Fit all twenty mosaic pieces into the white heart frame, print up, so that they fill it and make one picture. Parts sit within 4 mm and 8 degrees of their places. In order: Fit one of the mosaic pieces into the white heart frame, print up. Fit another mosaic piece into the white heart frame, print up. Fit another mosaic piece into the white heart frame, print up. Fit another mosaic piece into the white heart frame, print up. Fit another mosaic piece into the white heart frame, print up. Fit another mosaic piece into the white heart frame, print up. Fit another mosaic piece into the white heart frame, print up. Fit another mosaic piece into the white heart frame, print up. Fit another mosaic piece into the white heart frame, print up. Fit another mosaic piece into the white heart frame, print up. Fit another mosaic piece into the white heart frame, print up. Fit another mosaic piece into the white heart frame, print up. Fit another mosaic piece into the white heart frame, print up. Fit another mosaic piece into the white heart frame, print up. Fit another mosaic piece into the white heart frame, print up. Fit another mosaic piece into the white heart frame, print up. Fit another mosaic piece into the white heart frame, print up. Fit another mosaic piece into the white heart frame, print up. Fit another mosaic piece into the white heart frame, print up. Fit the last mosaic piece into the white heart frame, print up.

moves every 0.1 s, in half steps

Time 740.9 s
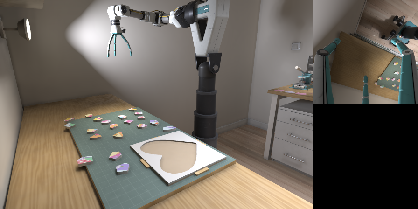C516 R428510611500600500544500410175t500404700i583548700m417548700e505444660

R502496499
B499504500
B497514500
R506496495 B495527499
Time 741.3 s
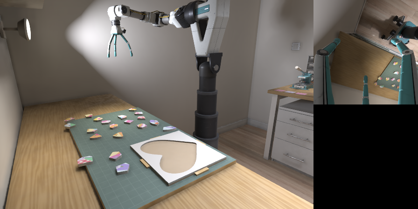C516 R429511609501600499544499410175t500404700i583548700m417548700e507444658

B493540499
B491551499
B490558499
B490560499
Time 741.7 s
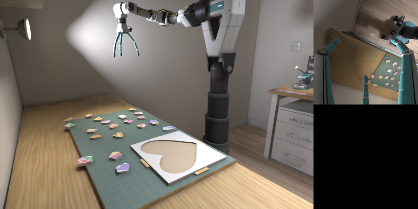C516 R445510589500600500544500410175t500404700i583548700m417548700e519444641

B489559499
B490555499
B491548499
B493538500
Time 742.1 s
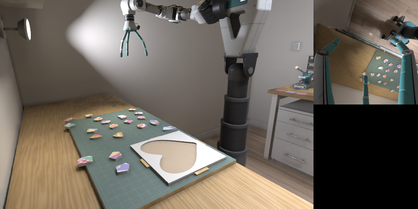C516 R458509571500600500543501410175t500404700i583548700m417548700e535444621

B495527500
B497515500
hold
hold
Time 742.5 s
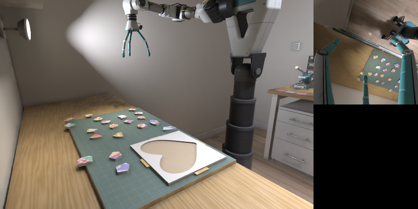C516 R462510565500600500543500410175t500404700i583548700m417548700e540444615

hold
hold
hold
hold
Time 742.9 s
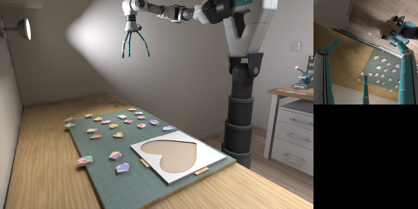C516 R461510567500600500543500410175t500404700i583548700m417548700e539444615

hold
hold
hold
hold
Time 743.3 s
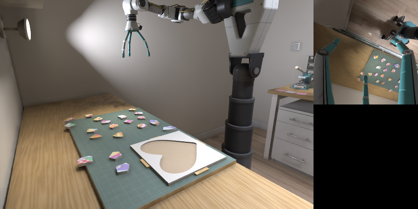C516 R462510566500600500543500410175t500404700i583548700m417548700e540444615

hold
R502502499
R502510499e502508501
R504522499e502518501
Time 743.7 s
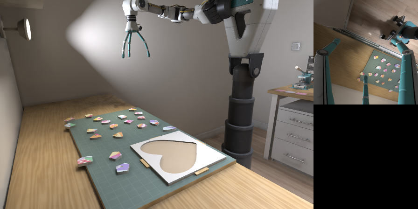C516 R462511566500600500543500410175t500404700i583548700m417548700e539444615

R504534499e502524499
R502542499e502534499
R502552499e502542499
R502560499e501546498
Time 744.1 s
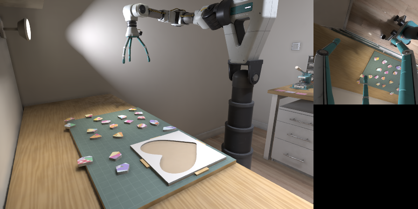C516 R462520566500600500543500410175t500404700i583548700m417548700e540450615

R502562499e502548501
R503554497e501540498
R503548497e501540498
R503548497e501542498
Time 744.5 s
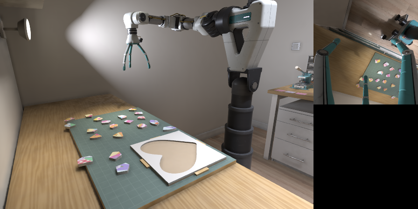C516 R462530566500600500543500410175t500404700i583548700m417548700e540458615

R502550499e501544498
R502550499e501542498
R502548499e501540498
R503546497e501538498
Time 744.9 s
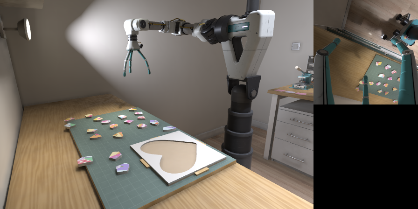C516 R462540566500600500543500410175t500404700i583548700m417548700e540465614

R504546499e499534496
R504552499e499534496
R502546499e499534496
R502546499500500500500e497534495
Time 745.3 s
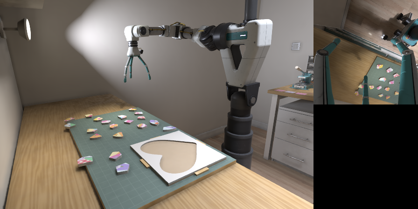C516 R462548566500600500543500410175t500404700i583548700m417548700e540471614

R502544499e497530495
R502540499e499526496
R502538499e500524494
R502544499e500528494
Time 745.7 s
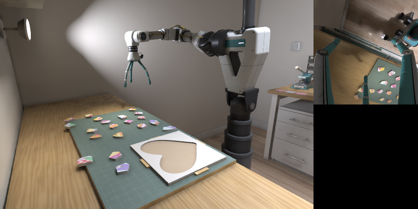C516 R462555566500600500543500410175t500404700i583548700m417548700e540476613

R502546499e500530494
R502544499e500528494
R502538499e500524492
R504542499e500524492
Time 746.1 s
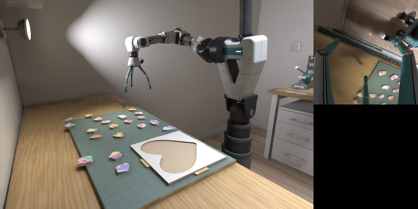C516 R462564566500600500543500410175t500404700i583548700m417548700e541481612

R502542499e499524491
R502540499e500524492
R502532499e501522490
R504524499e504520489
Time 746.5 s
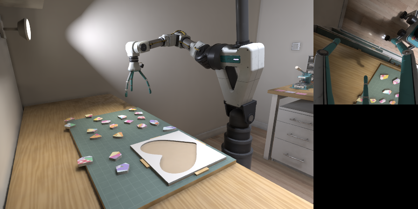C516 R462571566500600500543500410175t500404700i583548700m417548700e541484611

R504514499
R504504499
hold
hold
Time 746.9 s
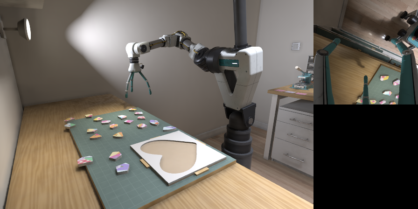C516 R462573566500600500543500410175t500404700i583548700m417548700e542485610

hold
hold
hold
R502480499
R502464499
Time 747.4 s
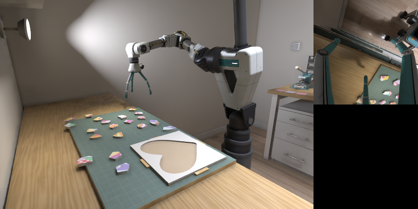C516 R462572566500600500543500410175t500404700i583548700m417548700e542485610

R502450499
R502448501
R502448501499500502500
R502448501
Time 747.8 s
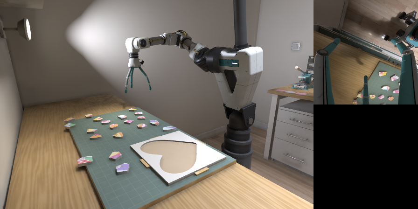C516 R462564566500600500543500410175t500404700i583548700m417548700e543484609

R502448499
R503452497
R502466499
hold
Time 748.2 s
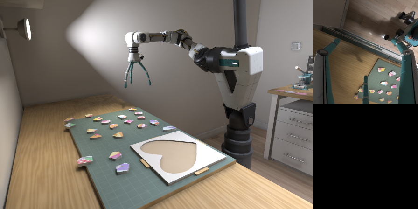C516 R462556566499600500543500410175t500404700i583548700m417548700e544483609

hold
R502496499
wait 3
R503496497
hold
R505496497
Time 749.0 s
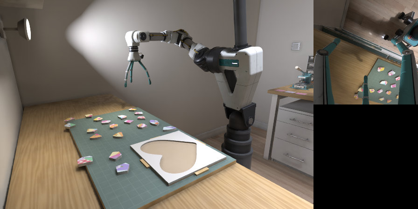C516 R462555566500600500543500410175t500404700i583548700m417548700e544483609

R505496497
hold
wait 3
R502500499500502500500
R503504497498504499500e495514503
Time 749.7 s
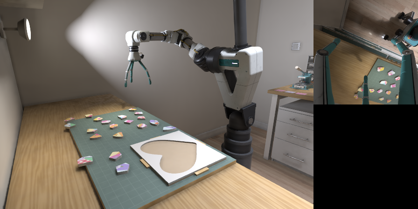C516 R462555566500600500543500410175t500404700i583548700m417548700e544483609

R502510494496508499500e492526506
R502516492494514498500e491536510
R502522488493518496500e486542510
R501528482491520495500e482552511
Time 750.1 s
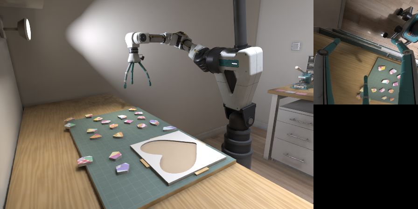C516 R462558564501600497536497407175t500404700i583548700m417548700e543488611

R500534473489522495500e479564513
R498536464487524494500e472568508
R497536455488526492500e465570504
R494536446490526491500e455570497
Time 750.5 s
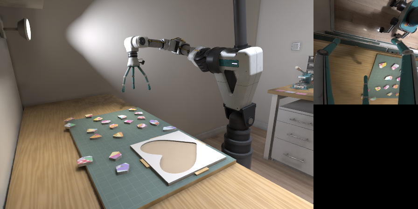C516 R462564559503599490525490404175t500404700i583548700m417548700e539499612

R490534436493524489500e450570493
R489528426495524490500e438566483
R487520419497524491500e436556478
R485514414498522493500e431548473
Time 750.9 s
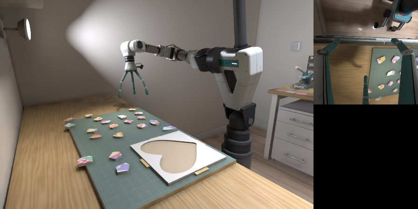C516 R460570546508598484507484402175t500404700i583548700m417548700e529511610

R483506411500520494500e429540466
R483498411504520495500
R485490414507520498500e427522457
R485484418510518501500e432502454
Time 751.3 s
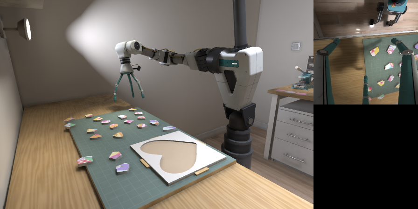C516 R457571533509598484495485401175t500404700i583548700m417548700e516517603

R486476424511516504500e438484456
R487472433513516504500e441480453
R487470440513516506500e450476458
R489466448513514506500e456474459
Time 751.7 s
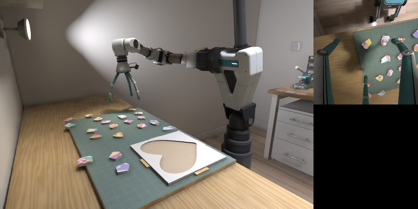C516 R453568519506599492484493402175t500404700i583548700m417548700e505514595

R492468458512512508500e466474467
R493472467510512507500e470476468
R494476473508510507500e480478477
R498480480506508506500
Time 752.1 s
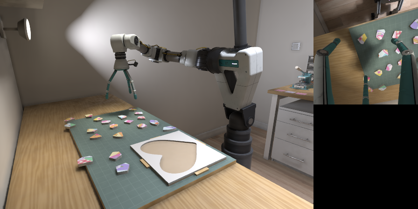C516 R451563513502600498477499403175t500404700i583548700m417548700e499510589

R500486487
R502492494
R501496498
hold
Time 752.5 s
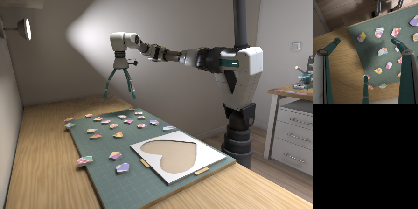C516 R450561512500600500475500403175t500404700i583548700m417548700e498508588

hold
R502498494500502500500
R500498485500504500500t500503500i498499500m502499500
R497498463500508500500t500508500i493496500m507496500
R492496439500512500500t500512500i490494500m510494500
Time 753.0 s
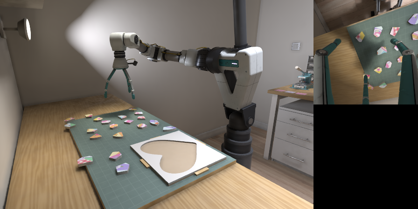C516 R450561509500600500473500404171t500408700i580546700m420546700e497508586

R486496416502516501500t500511500i490495500m510495500
R484498403502518501500t500511500i491495500m509495500e449480426
R482498396500520500500t500511500i491495500m509495500e451484422
R482496394499522502500t500511500i491494500m509494500e454486419
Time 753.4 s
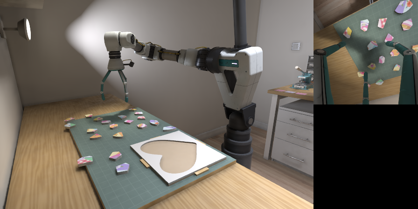C516 R446561494501600501463501407139t500425700i566538700m434538700e488505574

R482496394499522502500t500511500i491494500m509494500e456488413
R482498394499522502500t500511500i491494500m509494500
R482498394500520500500t500511500i490495500m510495500
R482498394498520499500t500511500i490495500m510495500
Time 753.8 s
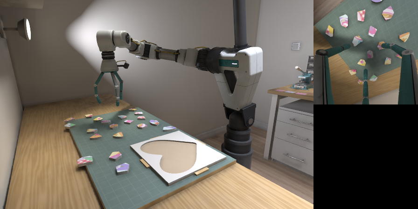C516 R442561475500600501451501413110t500440700i554531700m446531700e480503557

R482498394498522501500t500511500i490495500m510495500
R482496394499522502500t500511500i490494500m510494500
R482500394499522502500t500512500i490494500m510494500e480492400
R482506394499520502500t500512500i490494500m510494500e485496399
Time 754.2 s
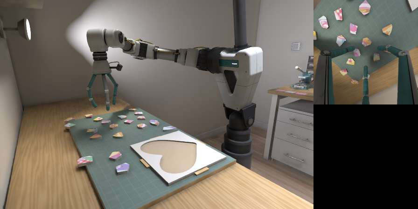C516 R438561457501600501440501420080t500455700i541524700m459524700e475501540

R482522394499520502500t500512500i490494500m510494500e489504398
R482538396499520502500t500512500i489494500m511494500e492516397
R483554405499520502500t500511500i489494500m511494500e494526404
R485562418499518502500t500506500i495497500m505497500e498532418
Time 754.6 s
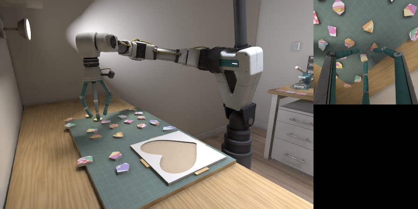C516 R435568439501600501430501428048t500472700i527516700m473516700e473503521

R491554441499512502500t500503500i495497500m505497500
R496540465498508501500t500506498i492495498m508495498
R501522484t500500499i498499500m502499500
Rt500498500
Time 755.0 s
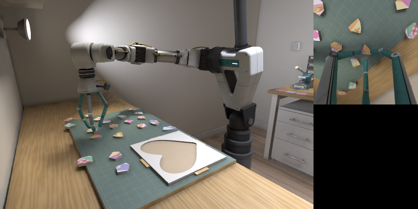C516 R433576431501600500426501433033t500477698i520512699m480511699e473507514

hold
Ri501500500m499500500
hold
hold
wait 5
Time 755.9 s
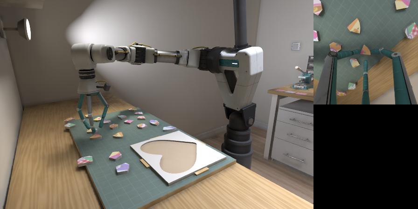C516 R433576431500600500426500433038t500474699i522513700m478513700e473507514

R504502499
R504506499
R504512499502498501500
R504512501
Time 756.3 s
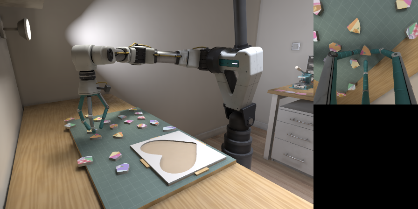C516 R433577431500600500426500432038t500474699i522513700m478513700e473507514

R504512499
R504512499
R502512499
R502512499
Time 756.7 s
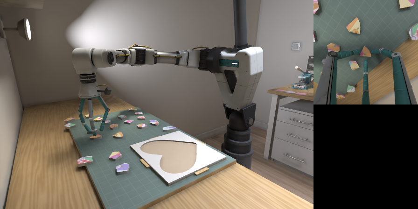C516 R433580431500600501427500432038t500474699i522513700m478513700e473509514

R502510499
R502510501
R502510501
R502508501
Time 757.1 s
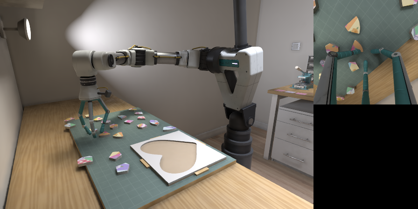C516 R433583431500600501427500432038t500474699i522513700m478513700e473510514

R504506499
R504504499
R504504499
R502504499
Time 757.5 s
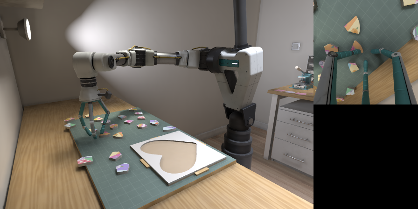C516 R433584431500600501427500432038t500474699i522513700m478513700e473511514

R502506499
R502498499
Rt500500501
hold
